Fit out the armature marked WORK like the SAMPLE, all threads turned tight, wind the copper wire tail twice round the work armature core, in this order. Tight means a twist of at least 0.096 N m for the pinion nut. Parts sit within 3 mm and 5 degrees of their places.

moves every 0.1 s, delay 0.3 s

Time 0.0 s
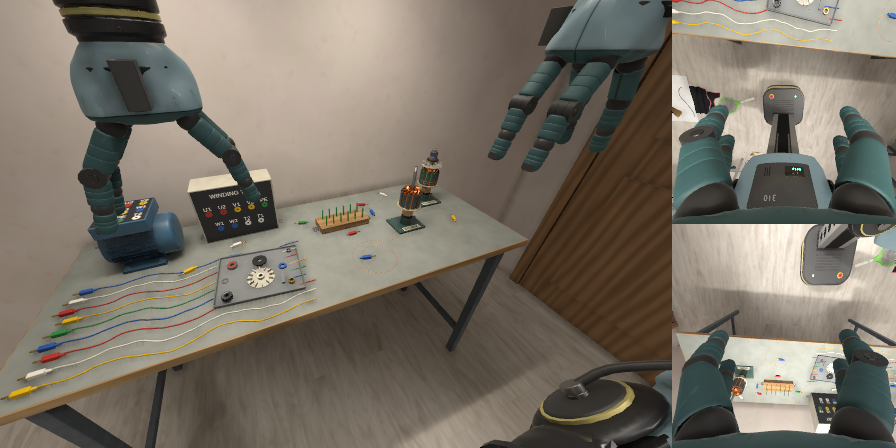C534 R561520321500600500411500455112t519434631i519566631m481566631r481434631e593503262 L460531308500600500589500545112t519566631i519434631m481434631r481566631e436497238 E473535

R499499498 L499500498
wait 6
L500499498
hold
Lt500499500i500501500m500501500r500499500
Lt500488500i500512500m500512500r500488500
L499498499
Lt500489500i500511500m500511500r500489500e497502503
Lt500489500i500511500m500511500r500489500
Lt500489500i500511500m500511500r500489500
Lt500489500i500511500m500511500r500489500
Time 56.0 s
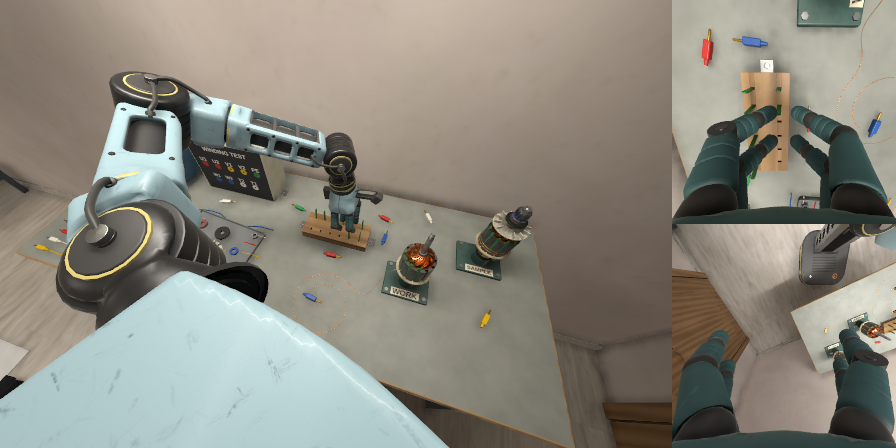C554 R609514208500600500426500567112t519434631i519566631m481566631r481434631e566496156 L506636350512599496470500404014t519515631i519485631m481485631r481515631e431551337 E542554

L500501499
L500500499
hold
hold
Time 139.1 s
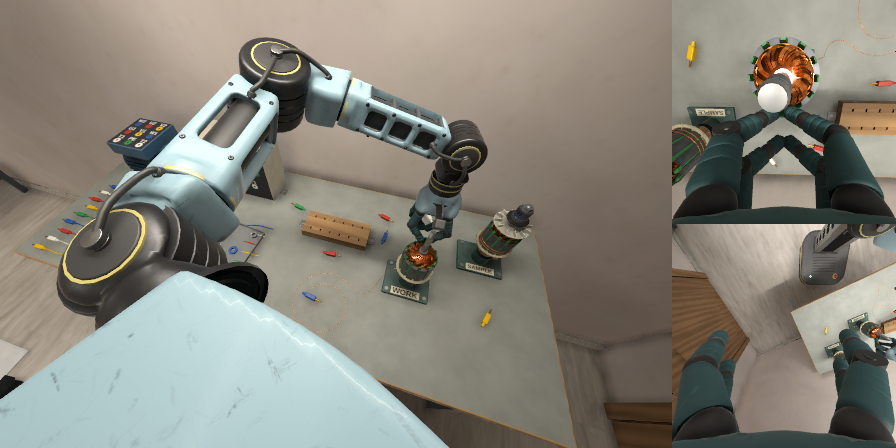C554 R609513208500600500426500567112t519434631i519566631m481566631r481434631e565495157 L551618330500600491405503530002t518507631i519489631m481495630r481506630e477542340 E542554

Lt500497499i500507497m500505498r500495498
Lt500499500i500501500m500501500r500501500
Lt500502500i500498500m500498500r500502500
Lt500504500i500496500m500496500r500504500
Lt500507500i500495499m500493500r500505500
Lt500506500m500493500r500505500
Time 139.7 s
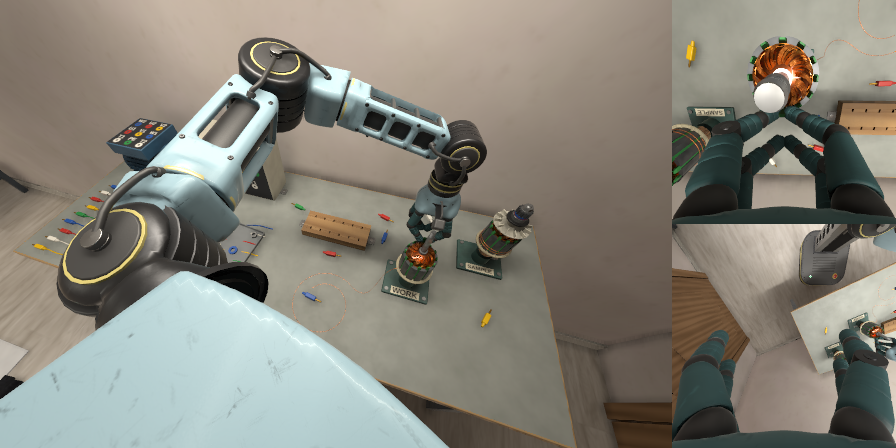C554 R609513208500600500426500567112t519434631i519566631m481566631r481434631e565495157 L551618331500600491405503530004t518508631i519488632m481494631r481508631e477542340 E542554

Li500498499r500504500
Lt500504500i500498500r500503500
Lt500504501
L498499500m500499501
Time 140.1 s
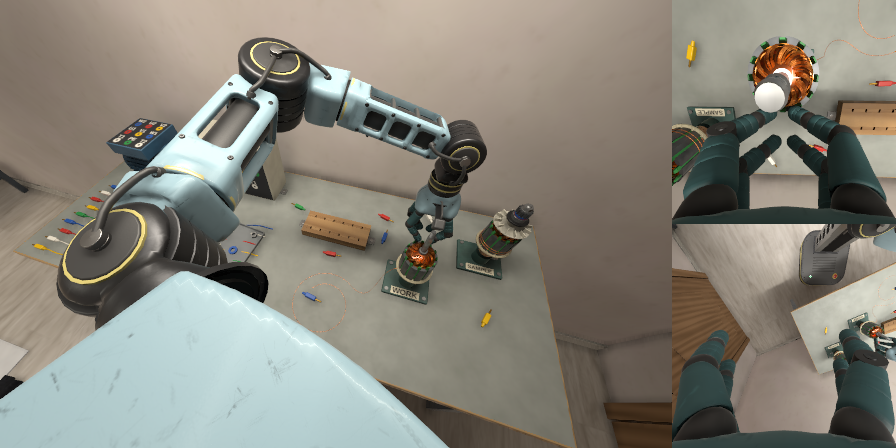C554 R609513208500600500426500567112t519434631i519566631m481566631r481434631e565495157 L551618331500600491405503530012t518512630i519485631m481488631r481513631e477542340 E542554

L498497500t500504502
L498493500t500505502i500500501
L494490502i500501500
L489489505t500499500
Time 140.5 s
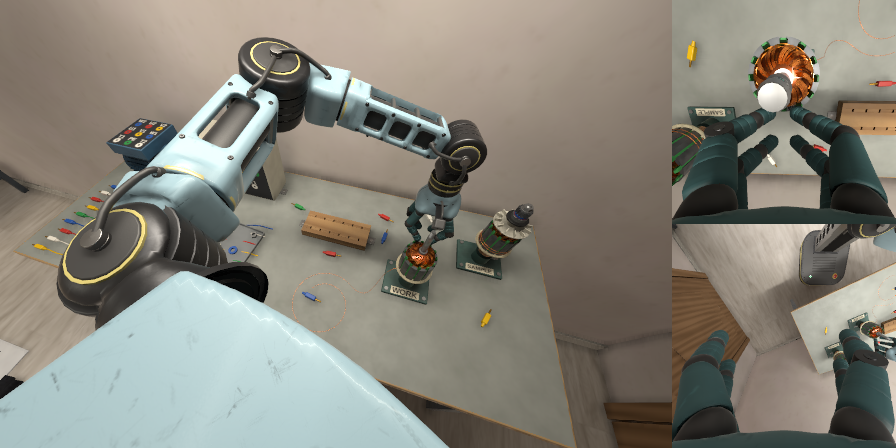C554 R609513208500600500426500567112t519434631i519566631m481566631r481434631e564495158 L551618331500600491405503530014t518514630i519484631m481486631r481515631e477542340 E542554

L478490508500502500500t500510499i500489500m500487499r500513500
L466492511501504500500t500515499i500483500m500482499r500518500
L453497514501506500500
L440504515501505500500
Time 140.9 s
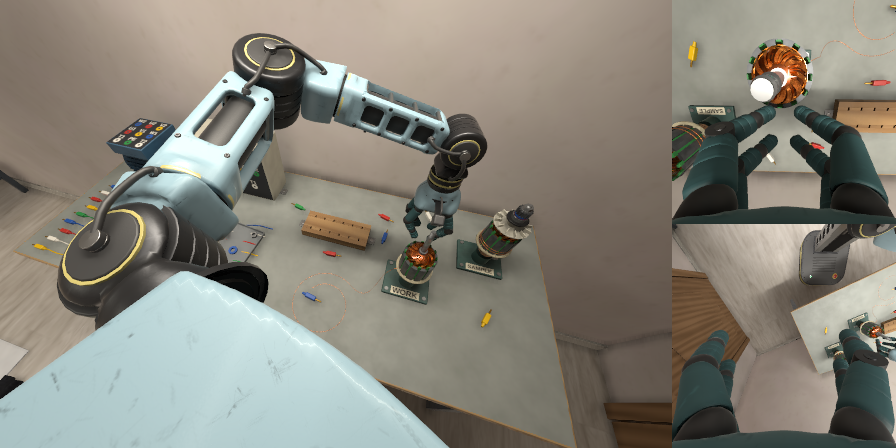C554 R609513208500600500426500567112t519434631i519566631m481566631r481434631e565495157 L549615332500600491405503530018t518517632i519484631m481485632r481515631e473540341 E542554

L430510512501505501500m500496500r500504500e437504500
L424514508501503501500t500501500e432508494
L422515504501502501500e426510486
L421517502501502501500
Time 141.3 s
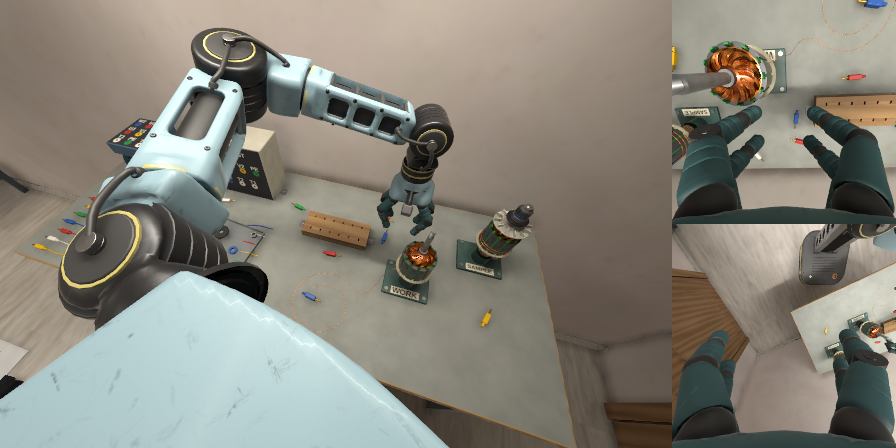C554 R609513208500600500426500567112t519434631i519566631m481566631r481434631e565495157 L532614336501600493407503536049t518532631i519468631m481468631r481532631e454540342 E542554

L421516501501503501500
L421517500501503501500
L420517500501504501500e430528449
L420517500501504501500e436524439
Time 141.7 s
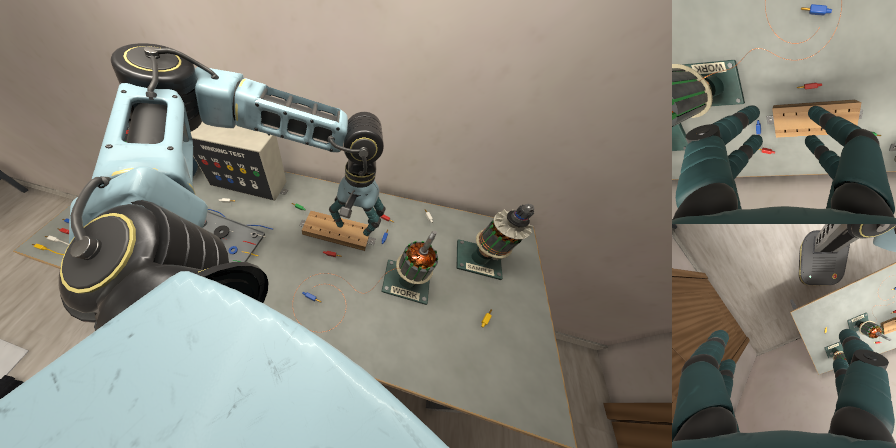C554 R609512208500600500426500567112t519434631i519566631m481566631r481434631e565495158 L505619339500600494408503539050t518533631i519467631m481467631r481533631e427545335 E542554

L420516500502504501500
L420516500502504501500
L420516500502504502500
L419517501502504502500e473503431
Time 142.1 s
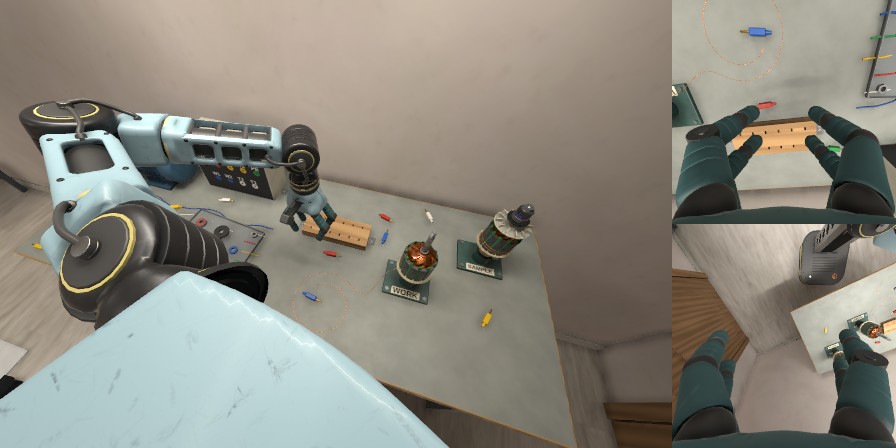C554 R609513208500600500426500567112t519434631i519566631m481566631r481434631e565495157 L477626339501600495410503543050t518533631i519467631m481467631r481533631e404555314 E542554

L419517501502504502500e481499436
L419517501502504501500e488498442
L421517501501504501500e493491456
L423518501501504501500e496482471
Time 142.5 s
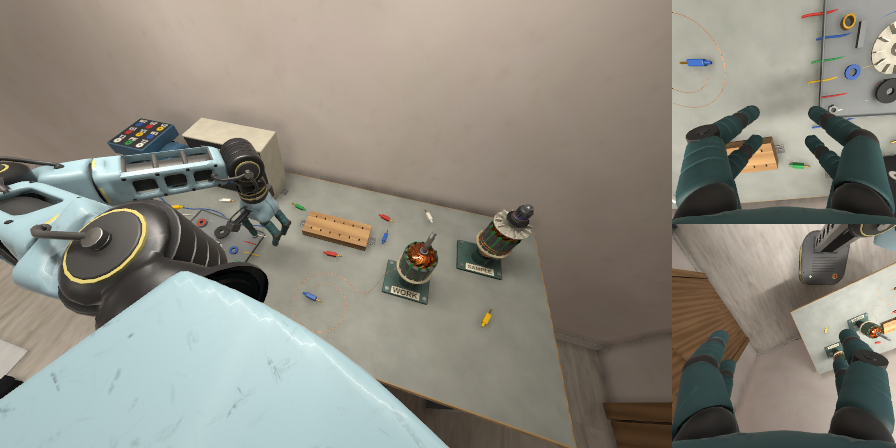C554 R609513208500600500426500567112t519434631i519566631m481566631r481434631e566495158 L453631340501600497412502547050t518533631i519467631m481467631r481533631e394557295 E542554

L431519500501504501500e497474486
L441521501502503501500e498479494
L455520501502503501500e499490499
L468519501e499497503
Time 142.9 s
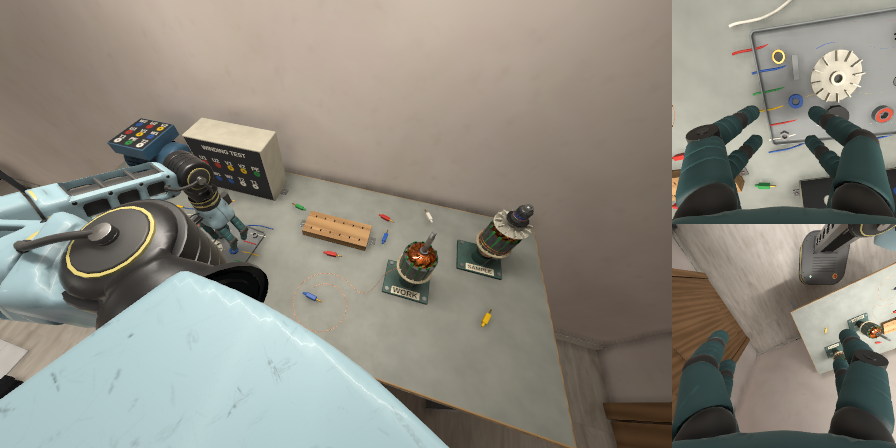C554 R609513208500600500426500567112t519434631i519566631m481566631r481434631e566495158 L422638340501600498415502552050t518533631i519467631m481467631r481533631e391553277 E542554

L481517500e500497507
L491513500e501496511
L497508500e501496510
hold
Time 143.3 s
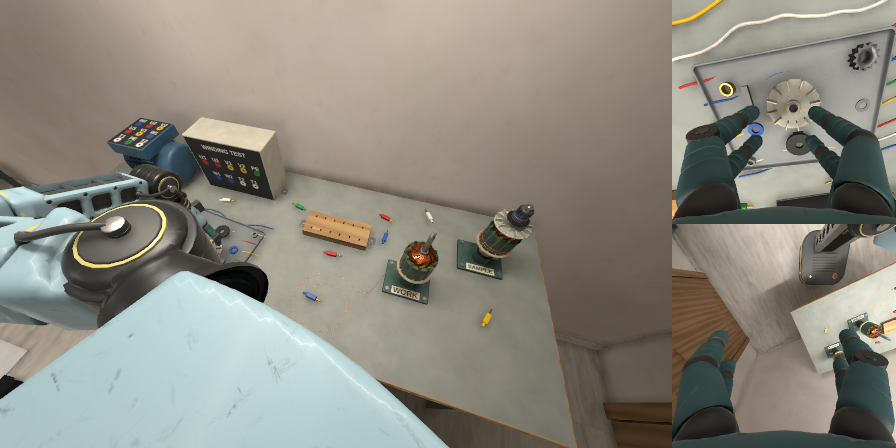C554 R609512208500600500426500567112t519434631i519566631m481566631r481434631e566495158 L408645340501600500416501554050t518533631i519467631m481467631r481533631e391550277 E542554

hold
hold
hold
hold
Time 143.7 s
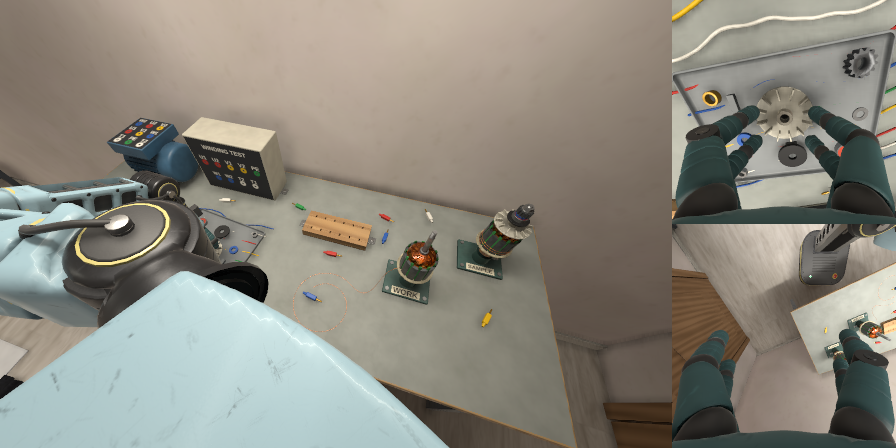C554 R609512208500600500426500567112t519434631i519566631m481566631r481434631e566495158 L405648340500600500416500555050t518533631i519467631m481467631r481533631e391548280 E542554

L501500499
hold
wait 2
L501505500
L500510501
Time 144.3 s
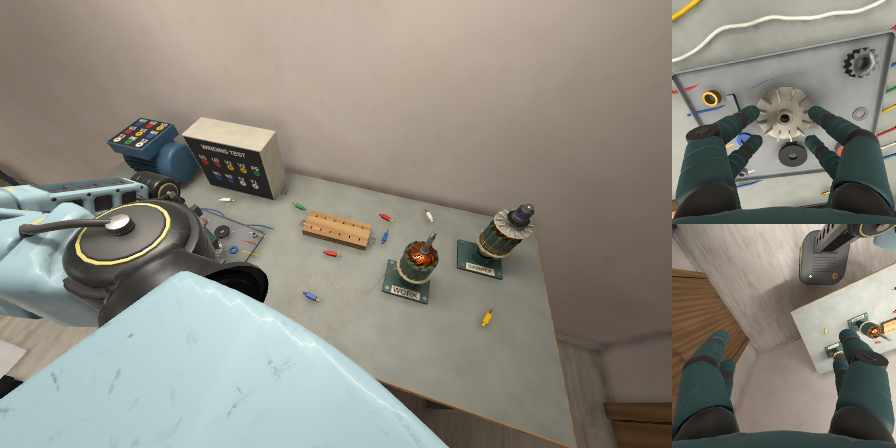C554 R609512208500600500426500567112t519434631i519566631m481566631r481434631e566495158 L406648340500600500416500555050t518533631i519467631m481467631r481533631e391548280 E542554

L500514501
L500514501
L500512501
L501509500
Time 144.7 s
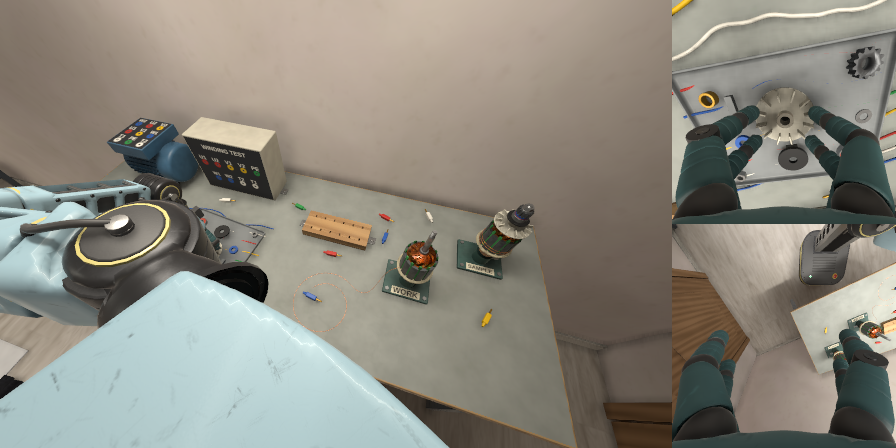C554 R609512208500600500426500567112t519434631i519566631m481566631r481434631e566495158 L406650340500600500416500555050t518533631i519467631m481467631r481533631e391549281 E542554

L501505500
hold
Lt500489500i500511500m500511500r500489500
Lt500496500i500506500m500506500r500494500
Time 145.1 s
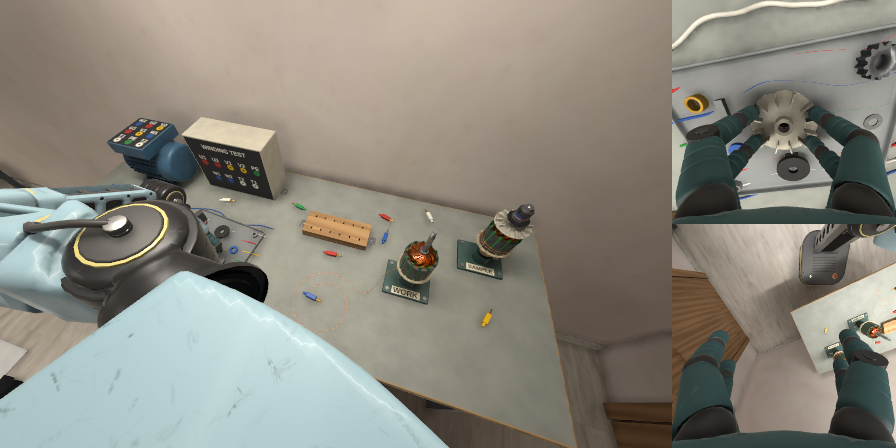C554 R609512208500600500426500567112t519434631i519566631m481566631r481434631e566495158 L406655341500600500416500555050t519533631i519467631m481467631r481533631e391550284 E542554

Lt500492499i500512498m500512498r500488498
Lt500491498i500515497m500516496r500484496
hold
Lt500492498i500513497m500514496
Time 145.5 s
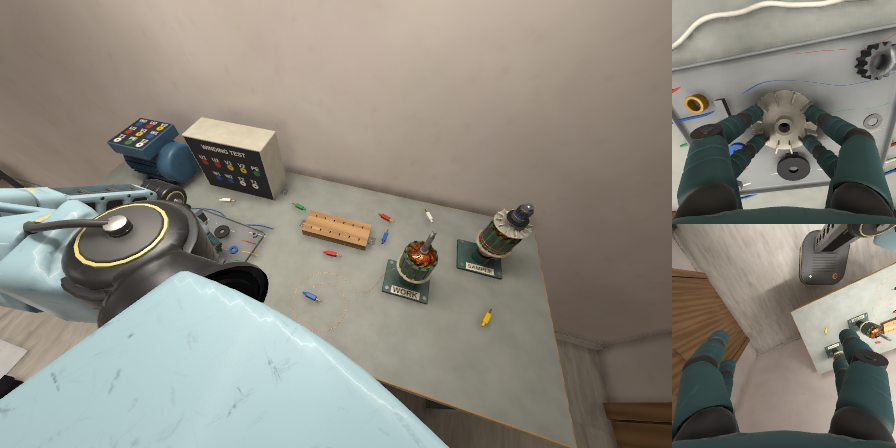C554 R609512208500600500426500567112t519434631i519566631m481566631r481434631e565495158 L406655341500600500416500555039t518528631i519473631m481472631r481529631e391550284 E542554

Li500512497
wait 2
L500501499
L500498499
L502491500500501500500
L505483500e499496491
L513475499500502500500e499493489
Re500499498 L523470498500502500500e499492491
L536467498500503500500e500491495
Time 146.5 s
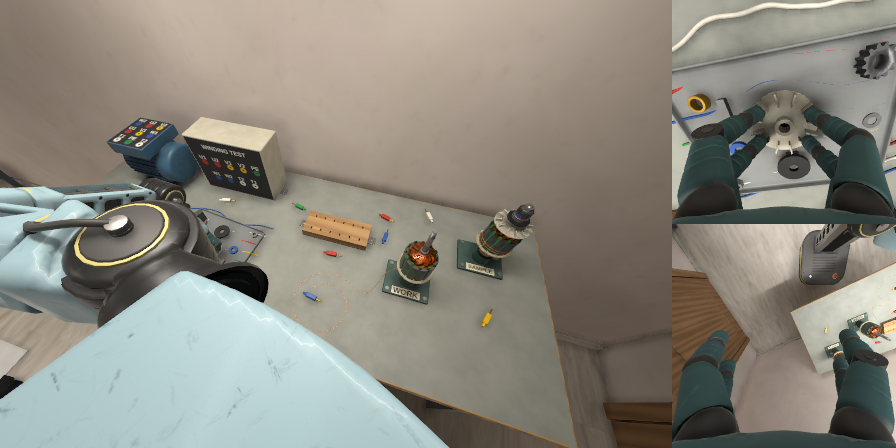C554 R609512208500600500426500567112t519434631i519566631m481566631r481434631e566495158 L406652341500600500417500555039t518528630i519473631m481472631r481529631e391549283 E542554

L547465498500505500500e500491499
L559466498500506500500e501494508
L567467497499507500500e502498518
L572469496499507500500e504505527
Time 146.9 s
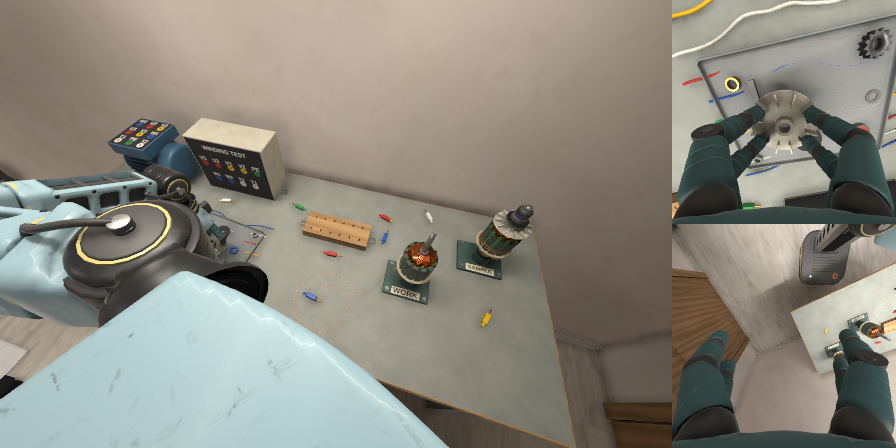C554 R609513208500600500426500567112t519434631i519566631m481566631r481434631e566495158 L417641340500600501419500558039t518528630i519473631m481472631r481529631e391547280 E542554

L573469497500507499500
L573469497500507499500
L574469497500508499500
L574469496499508499500
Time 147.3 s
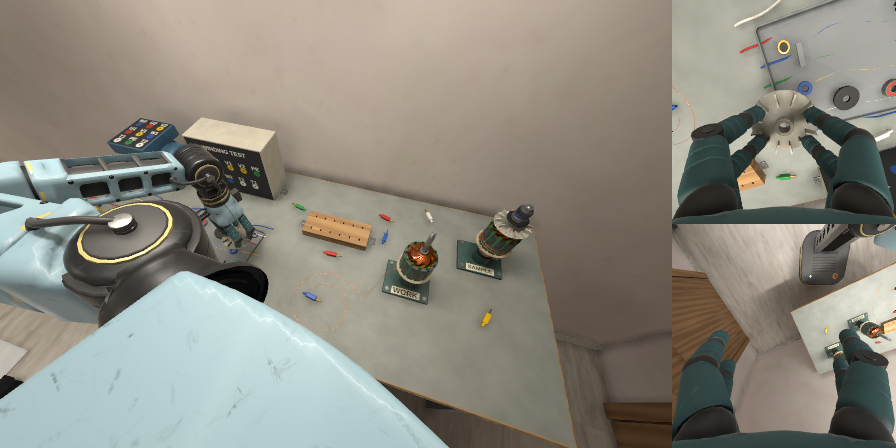C554 R609512208500600500426500567112t519434631i519566631m481566631r481434631e566495158 L441629339499600500424499565039t518528630i519473631m481472631r481529631e392547288 E542554

L574469496499508499500
L573469496500507499500
L573469497500507499500
L573469495500507499500
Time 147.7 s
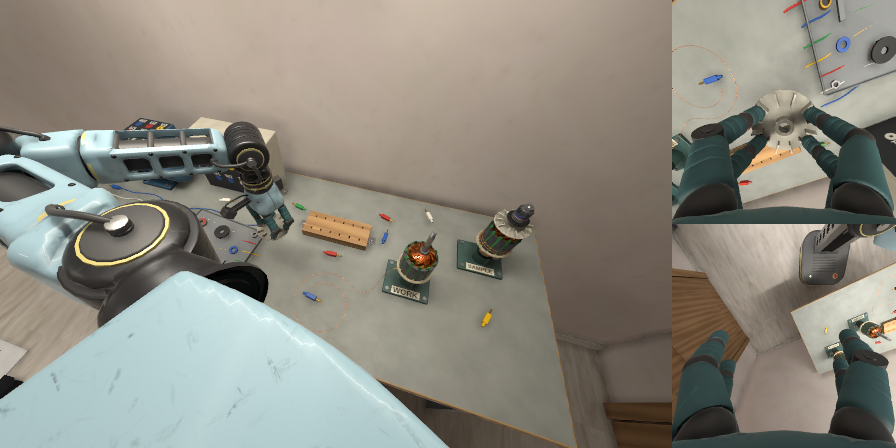C554 R609512208500600500426500567112t519434631i519566631m481566631r481434631e566495158 L467618338499600500430500572039t518528630i519473631m481472631r481529631e399549308 E542554

L573470493500508499500e562497555
Re500499499 L572472489500508499500e567492546
L571473485500507499500
L570475480500507499500
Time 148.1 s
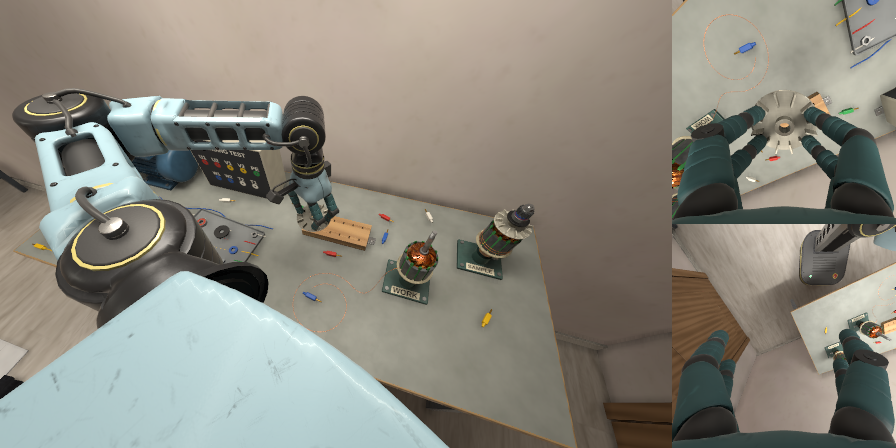C554 R609513208500600500426500567112t519434631i519566631m481566631r481434631e565495158 L493608337499600500437499578039t518528630i519473631m481472631r481529631e418550329 E542554

L569476475500507499500
L568479471500508499500
L566482469500507499500e573487506
L559486471500506499500
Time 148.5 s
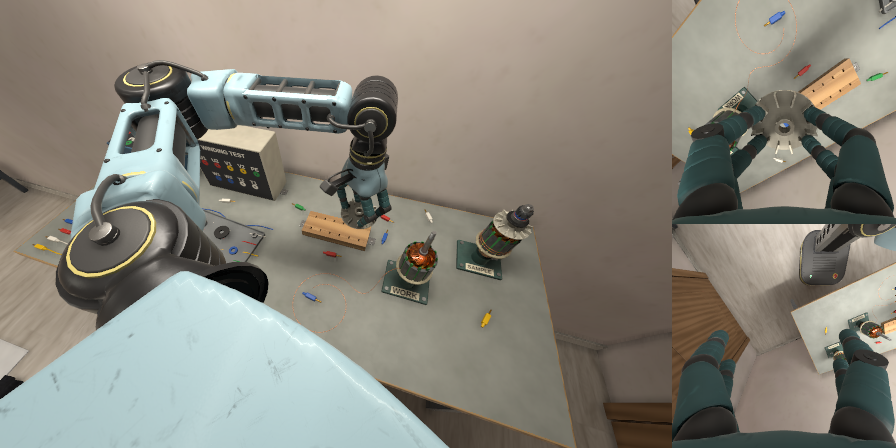C554 R609513208500600500426500567112t519434631i519566631m481566631r481434631e565495157 L516600332499600500443499582039t518528630i519473631m481472631r481529631e437547339 E542554

L550490475500505499500
L537495482500504499500
L526499488500503499500
L514502493
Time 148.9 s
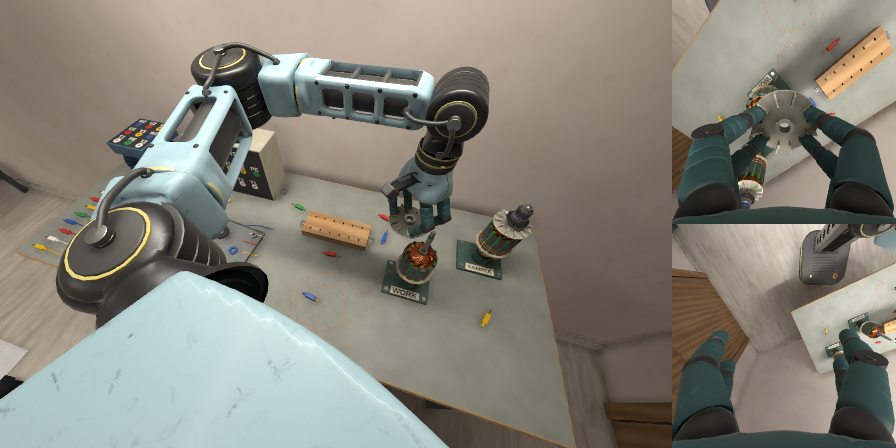C554 R609513208500600500426500567112t519434631i519566631m481566631r481434631e565495157 L538594322499600500450499587039t518528630i519473631m481472631r481529631e463543343 E542554

L506503497
hold
L499501500
L499500500500500499500
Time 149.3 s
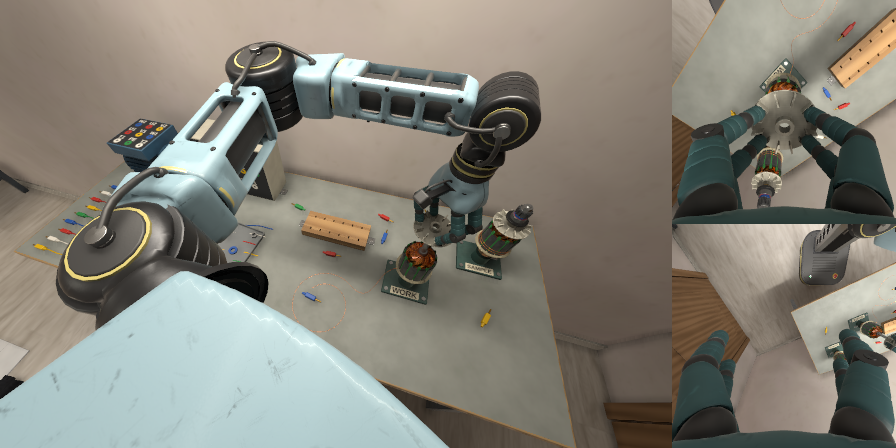C554 R609513208500600500426500567112t519434631i519566631m481566631r481434631e565495157 L548593318499600500453499588039t518528630i519473631m481472631r481529631e475542341 E542554

L499500500
hold
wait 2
L498500500
L497500500
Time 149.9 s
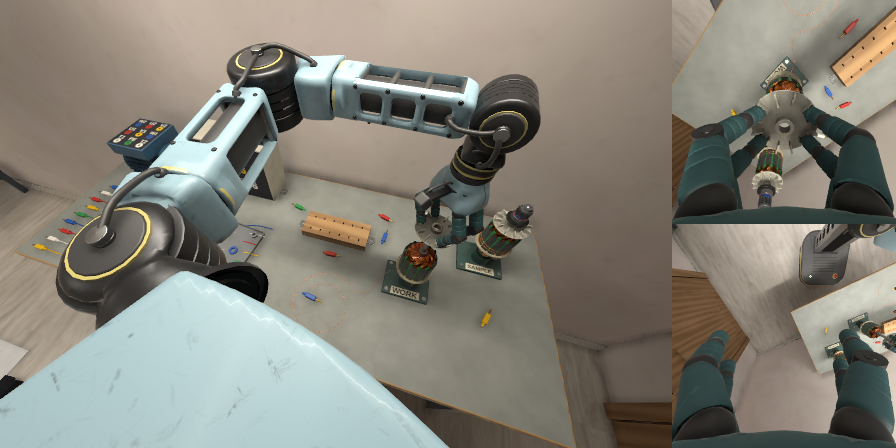C554 R609513208500600500426500567112t519434631i519566631m481566631r481434631e565495157 L548594318500600500453500588039t518528630i519473631m481472631r481529631e475543341 E542554

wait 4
L500501500
L500503499
L500505499
L499506499
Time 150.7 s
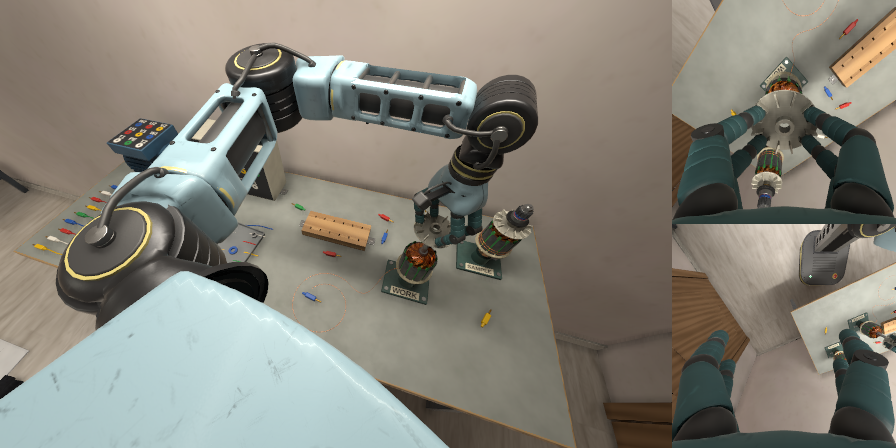C554 R609513208500600500426500567112t519434631i519566631m481566631r481434631e565495157 L548594318500600500453500588039t518528630i519473631m481472631r481529631e475543341 E542554

L499507500
L498507500
L499506500i499512497m499514497r499485496
L499506500
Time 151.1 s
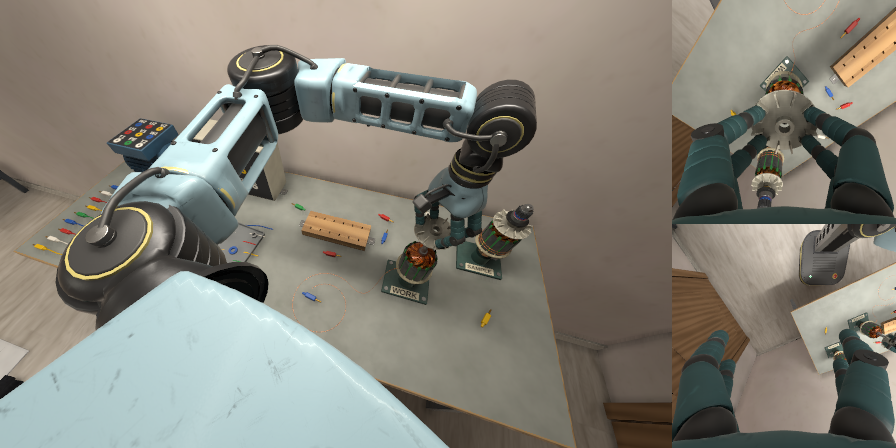C554 R609513208500600500426500567112t519434631i519566631m481566631r481434631e565495157 L548596318500600500453500588039t518528630i519473631m481472631r481529631e475544341 E542554

L499506500
L499506500
L499506499
L499506499i499512497m499514496r499485496
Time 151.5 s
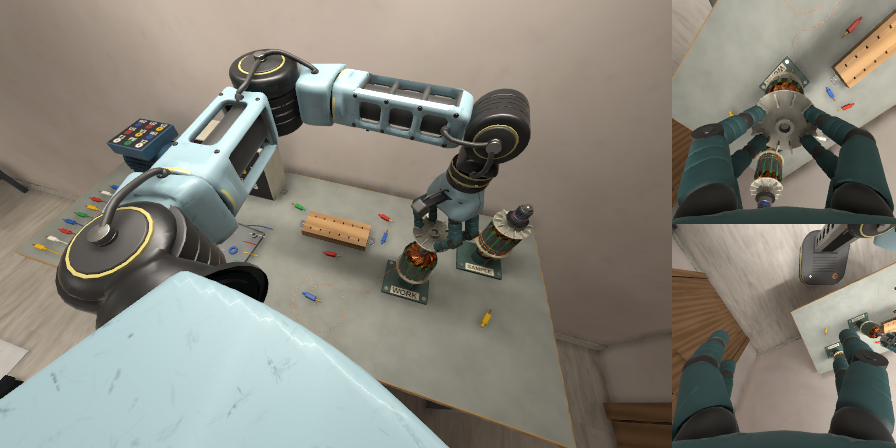C554 R609513208500600500426500567112t519434631i519566631m481566631r481434631e565495157 L548598318500600500453500588039t518528630i519473631m481472631r481528631e475545341 E542554

L499500500i499512497m499514497r499485497
Li499512497m499514496r499485496
L499499500i499512497m499514497r499485496
Li499512497m499514497r499485496
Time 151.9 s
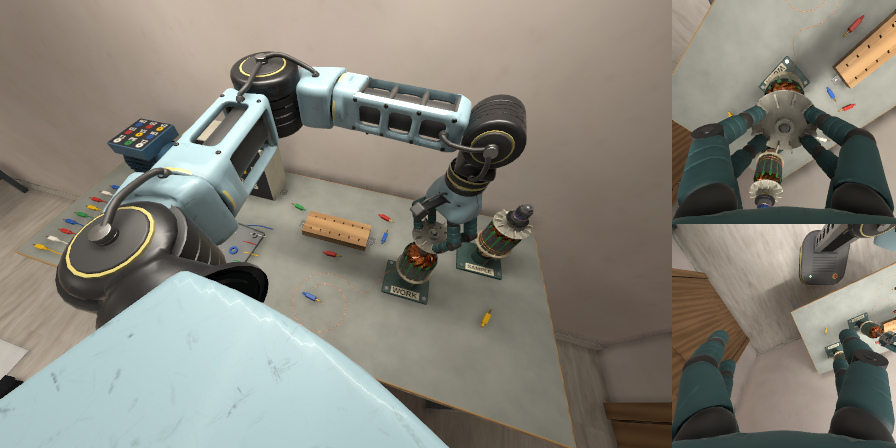C554 R609513208500600500426500567112t519434631i519566631m481566631r481434631e565495158 L548599318500600500453500588039t518528630i519473630m481472631r481529631e476545341 E542554

Lt501493499i499512497m499514497r499485496
Li499512497m499514496r499485496
L499498500i499512497m499514496r499485496
L499496500i499512497m499514496r499485496
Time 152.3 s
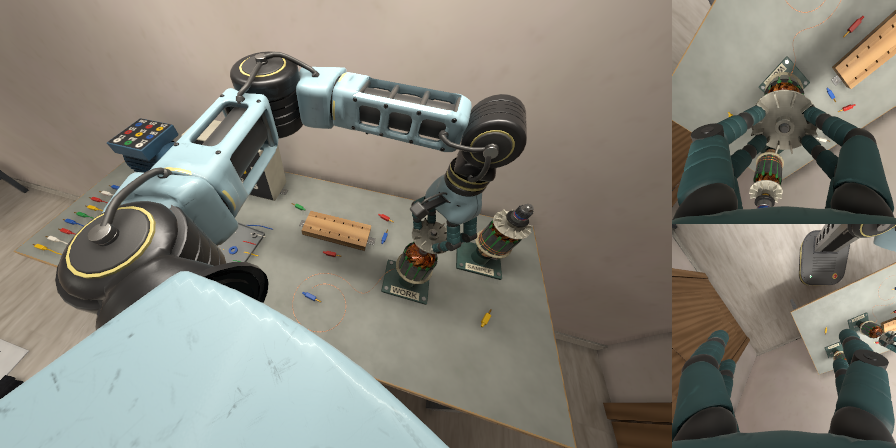C554 R609513208500600500426500567112t519434631i519566631m481566631r481434631e565495157 L548599318500600500453500588039t518528630i519473630m481472631r481528631e475545341 E542554

L499494499i499512497m499513496r499485496
Li499512497m499513496r499485496
Li499512497m499514497r499485496
Li499512497m499514497r499485496
Li499512497m499514497r499485496
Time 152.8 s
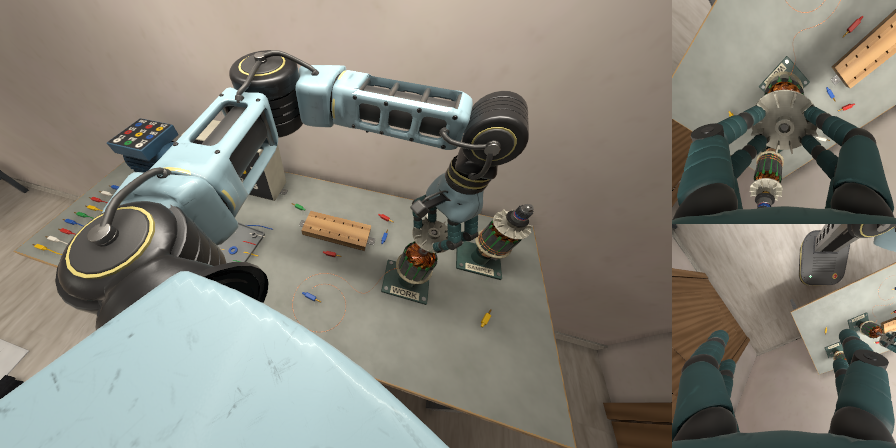C554 R609513208500600500426500567112t519434631i519566631m481566631r481434631e565495157 L548598318500600500453500588039t519528631i519473630m481472630r481528631e475545341 E542554

Li499512497m499514497r499485496
L498500500i499512497m499514497r499485496
L498502501i499512497m499514497r499485496
L499504501i499512497m499514496r499485496
L499506500i499512497m499514496r499485496
L499506500i499512497m499514496r499485496
L499506500i499512497m499513497r499485496
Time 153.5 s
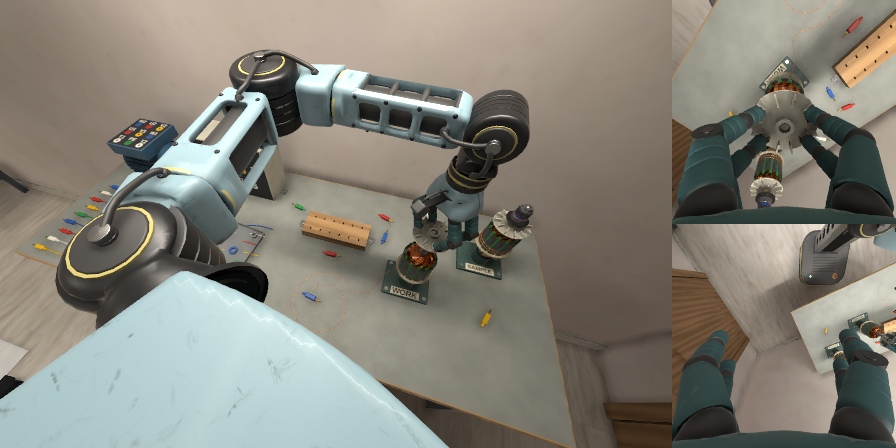C554 R609513208500600500426500567112t519434631i519566631m481566631r481434631e565495157 L548598318500600500453500588039t519528631i519473630m481472631r481528631e475545341 E542554

L499500500i499512497m499513497r499485496
Li499512497m499513497r499485496
Li499512497m499513497r499485496
Li499512497m499514497r499485496
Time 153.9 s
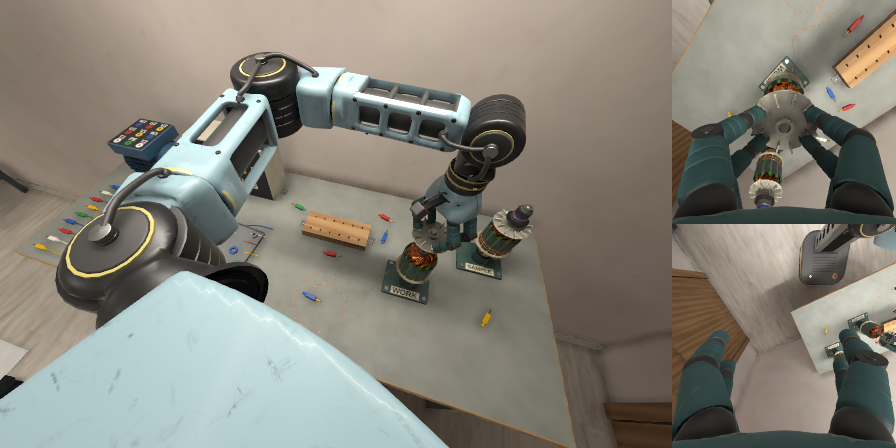C554 R609513208500600500426500567112t519434631i519566631m481566631r481434631e565495158 L548599318500600500453500588039t519528631i519473630m481472630r481528631e475545341 E542554

Li499512497m499514497r499485496
Li499512497m499514496r499485496
L499499500i499512497m499514496r499485496
L499496500i499512497m499514496r499485496
L499494500i499512497m499513497r499485496
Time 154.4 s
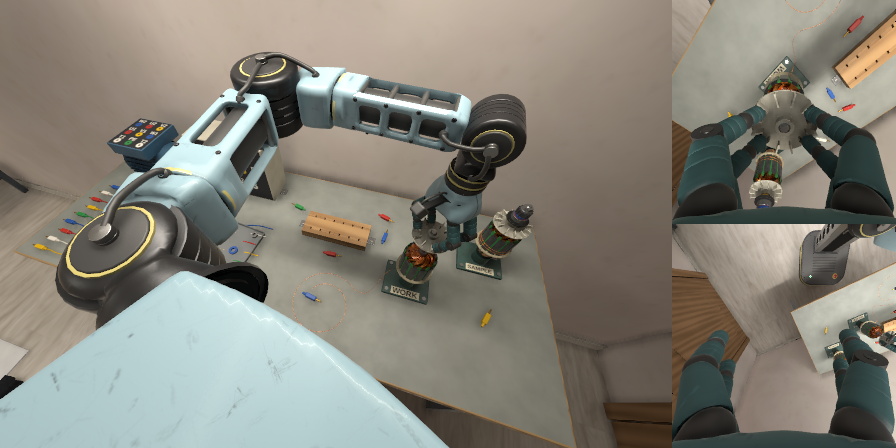C554 R609513208500600500426500567112t519434631i519566631m481566631r481434631e565495158 L548599318500600500453500588039t519528631i519473630m481472630r481528631e475545341 E542554

Li499512497m499514497r499485496
Li499512497m499514497r499485496
Li499512497m499514497r499485496
Li499512497m499514496r499485496
Li499512497m499514496r499485496
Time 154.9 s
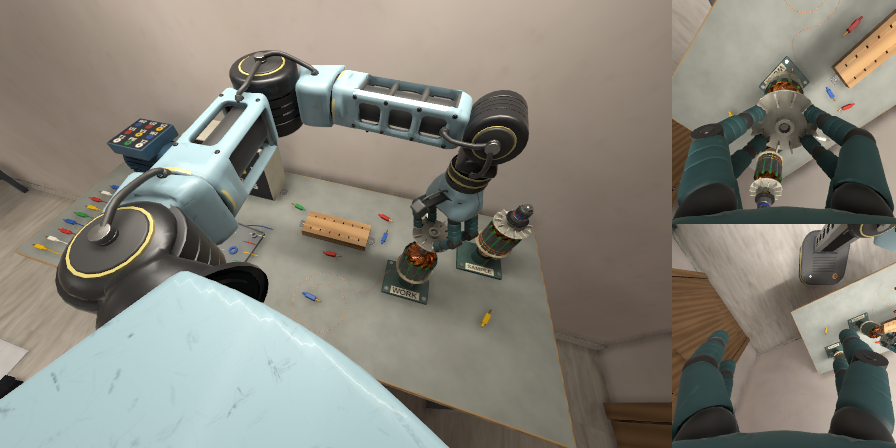C554 R609513208500600500426500567112t519434631i519566631m481566631r481434631e565495157 L548598318500600500453500588039t519528631i519473630m481472630r481528631e475545341 E542554

Li499512497m499514496r499485496
L499502499i499512497m499514497r499485496
L499504499i499512497m499514497r499485496
L499506499i499512497m499513497r499485496
L499506500i499512497m499514496r499485496
L499506500i499512497m499514496r499485496
L499499500i499512497m499514496r499485496
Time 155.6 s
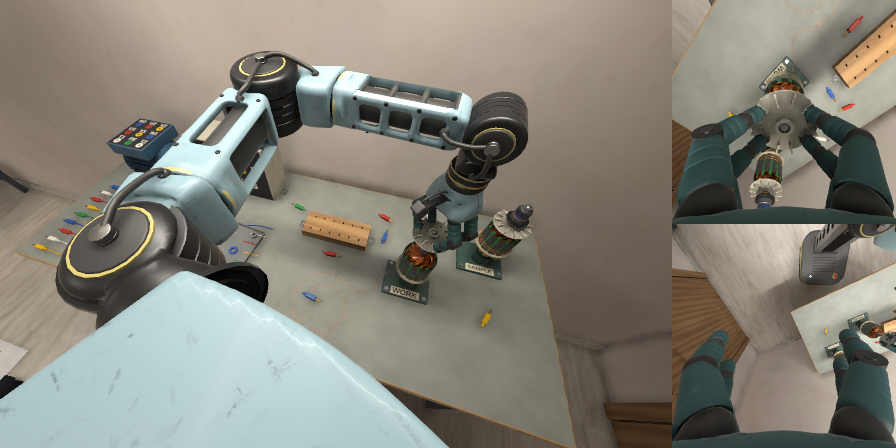C554 R609513208500600500426500567112t519434631i519566631m481566631r481434631e565495157 L548599318500600500453500588039t519528631i519473630m481472630r481528631e475545341 E542554

Li499511497m499513497r499485496
L499499500i499511497m499513497r499485496
Li499512497m499513497r499485496
Li499512497m499514497r499485496
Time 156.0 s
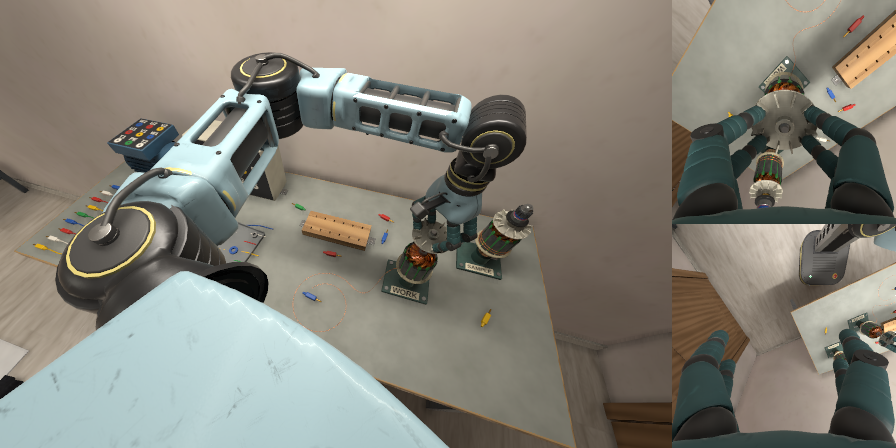C554 R609513208500600500426500567112t519434631i519566631m481566631r481434631e565495158 L548599318500600500453500588039t519528631i519473630m481472630r481529631e475545341 E542554

Li499512497m499514497r499485496
L499499500
L499496500
L499494500
hold
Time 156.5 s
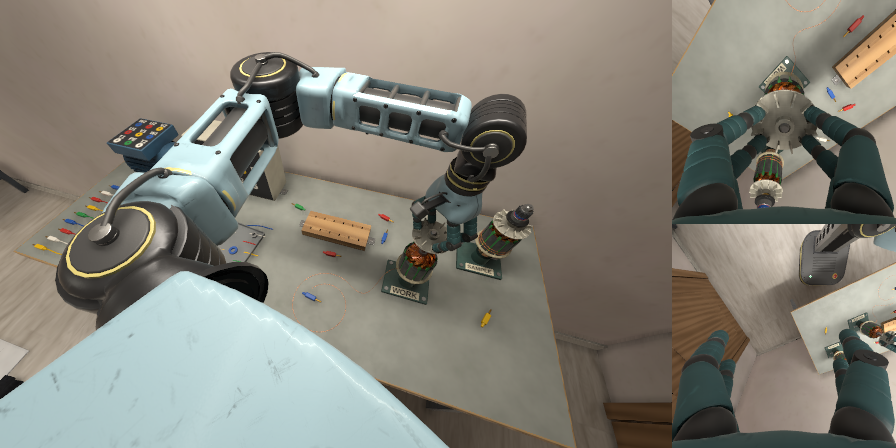C554 R609513208500600500426500567112t519434631i519566631m481566631r481434631e565495157 L548599318500600500453500588039t519528631i519473630m481472630r481528631e475545341 E542554

hold
hold
hold
L499501500
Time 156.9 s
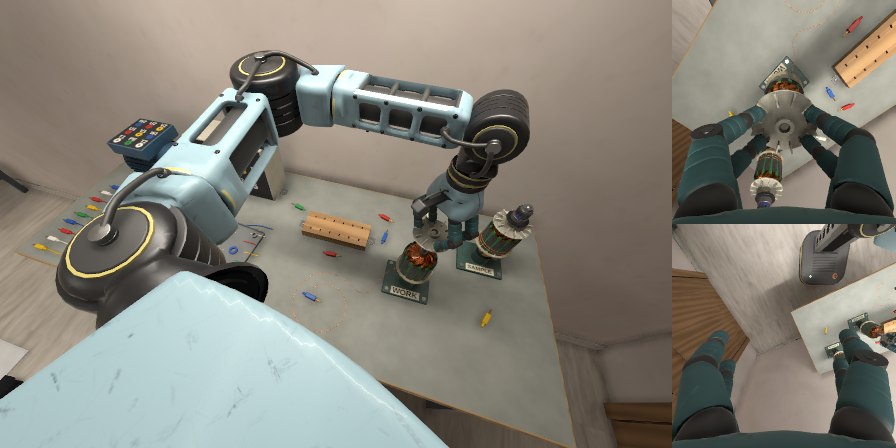C554 R609513208500600500426500567112t519434631i519566631m481566631r481434631e565495157 L548598318500600500453500588039t519528631i519473630m481472630r481529631e475545341 E542554

L499503500
L499505500
L499506500
L499507499
L499500500
hold
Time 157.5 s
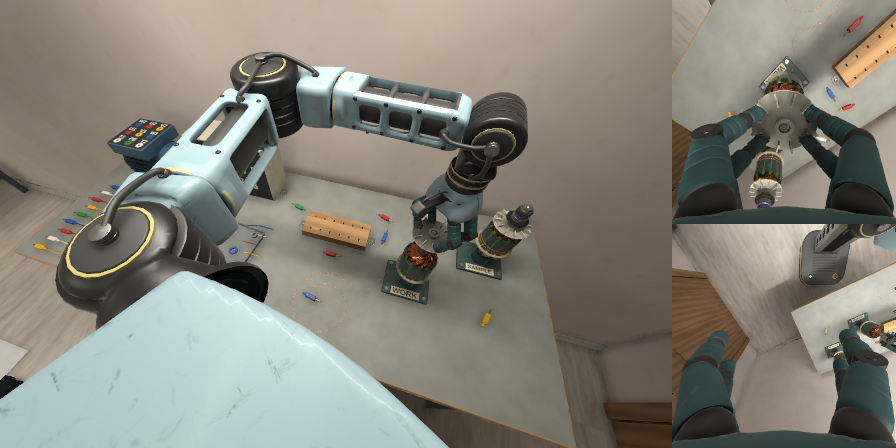C554 R609513208500600500426500567112t519434631i519566631m481566631r481434631e565495157 L548599318500600500453500588039t519528631i519473630m481472630r481529631e475545341 E542554

hold
hold
hold
hold
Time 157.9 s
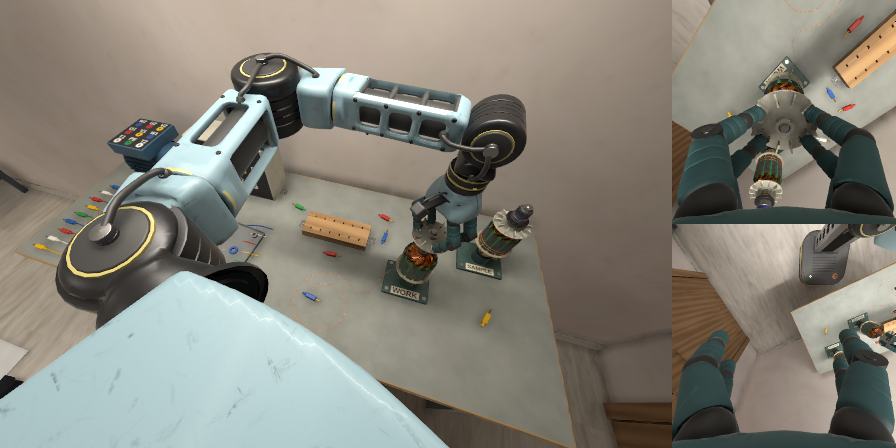C554 R609513208500600500426500567112t519434631i519566631m481566631r481434631e565495158 L548599318500600500453500588039t519528631i519473630m481472630r481529631e475546341 E542554

L500499500
L500497500
L499494499
L499494499
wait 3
L499501500
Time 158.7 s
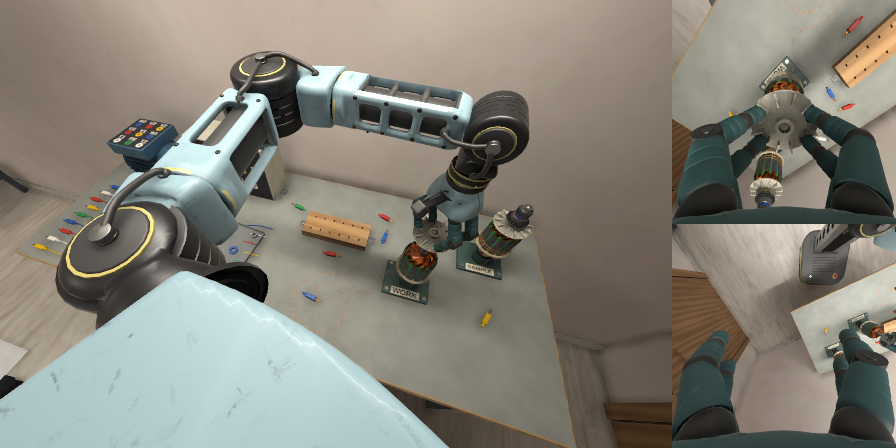C554 R609513208500600500426500567112t519434631i519566631m481566631r481434631e565495157 L548598318500600500453500588039t519528631i519473630m481472630r481529631e475545341 E542554

L498503499
L498505499
L498506499
L498506500
L498506500
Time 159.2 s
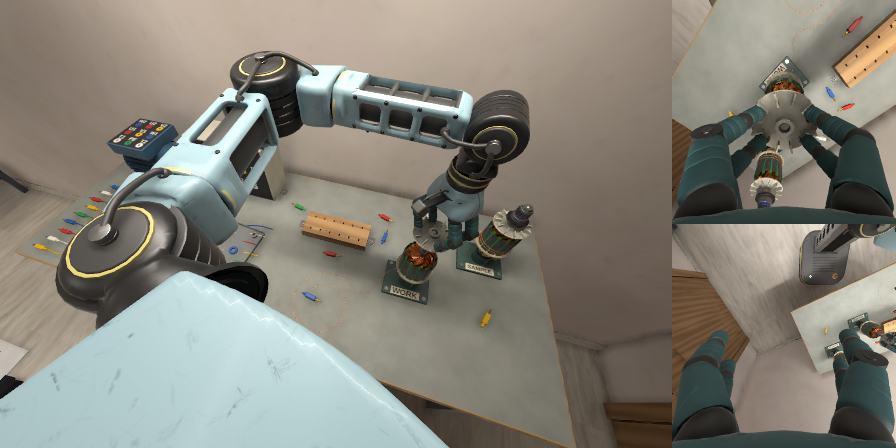C554 R609513208500600500426500567112t519434631i519566631m481566631r481434631e565495157 L548598318500600500453500588039t519528631i519473630m481472630r481529631e475545341 E542554

L499507500
L499507500
L499506499
L499506499
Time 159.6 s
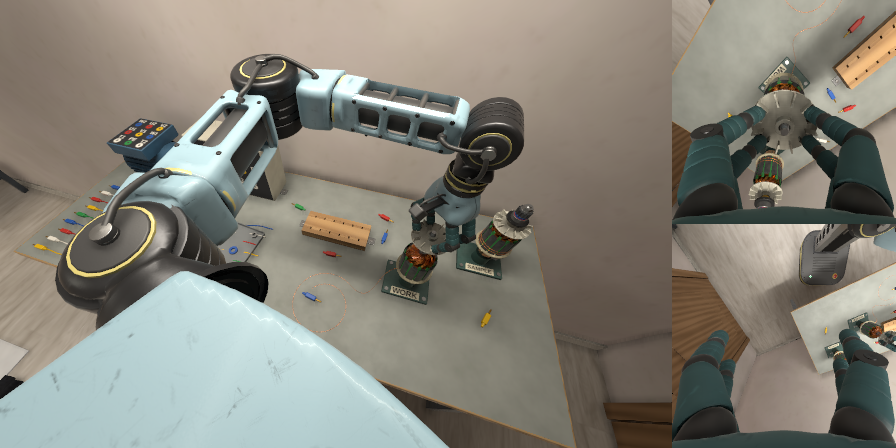C554 R609513208500600500426500567112t519434631i519566631m481566631r481434631e565495157 L548601318500600500453500588039t519528631i519473630m481472630r481529631e475546341 E542554

L499506499
L499507500
L499507500
L499507500
